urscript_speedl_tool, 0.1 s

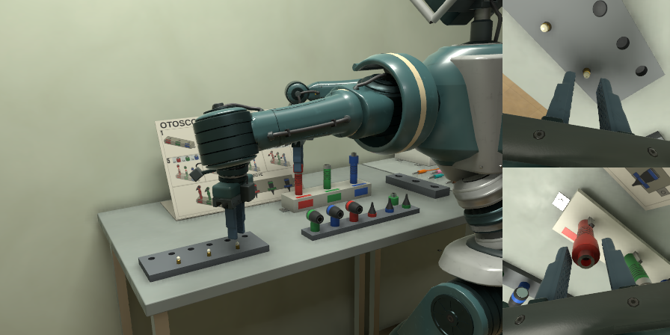R 120 322 1270, 1 100 1, 23 -1 97, 36. L -53 389 963, 0 100 1, 43 -1 90, 26. Base. Camera 1248, -1 24 97, 100 5 0

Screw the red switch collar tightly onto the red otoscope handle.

speedl(in_tool([0.000, 0.000, 0.000, 0.00, 0.00, 0.00]), a=5) # right
rq_move(202) # right
speedl(in_tool([0.000, 0.000, 0.000, 0.00, 0.00, 0.00]), a=5) # left
rq_move(195) # left
set_base([0.000, 0.000, 0.00])
